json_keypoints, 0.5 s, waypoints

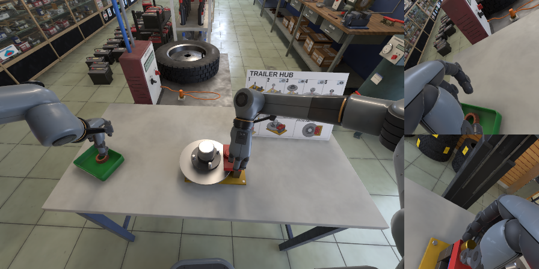R 439 -147 966, 0 0 -100, -96 29 0, 10, tips 16 33 123, 25 59 125, 6 60 125, -14 43 56. L 490 303 1037, 1 0 -100, -97 -26 -1, 29, tips 18 -16 108, 27 -78 109, 6 -44 75, -13 -40 66. Head -2 49. Camera 128 -3 1481, 66 -2 -75, -4 -100 0
{"right": {"points": [438.7, -147.5, 1085.9, 453.1, -151.9, 965.9, 424.3, -143.0, 965.9], "thumb": [16.2, 32.7, 123.4], "index": [24.6, 59.1, 125.3], "middle": [5.6, 59.7, 124.6], "ring": [-13.5, 42.7, 56.4]}, "left": {"points": [488.2, 302.9, 1157.4, 465.9, 297.0, 1037.2, 513.1, 309.5, 1037.7], "thumb": [17.7, -15.5, 107.6], "index": [26.8, -77.9, 109.2], "middle": [5.6, -43.8, 75.0], "ring": [-13.1, -40.1, 66.2]}, "head": [-0.038, 0.851]}

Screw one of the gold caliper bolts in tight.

{"right": {"points": [436.6, -146.2, 1084.7, 439.4, -156.2, 964.8, 435.9, -136.5, 964.7], "thumb": [19.5, 57.6, 113.9], "index": [23.6, 45.1, 120.1], "middle": [5.6, 48.1, 119.3], "ring": [-13.3, 42.8, 56.5]}, "left": {"points": [488.8, 303.1, 1157.1, 466.4, 297.3, 1036.9, 513.8, 309.8, 1037.4], "thumb": [17.5, -14.9, 108.0], "index": [27.0, -78.2, 109.2], "middle": [5.6, -43.8, 75.1], "ring": [-13.3, -40.1, 66.3]}}
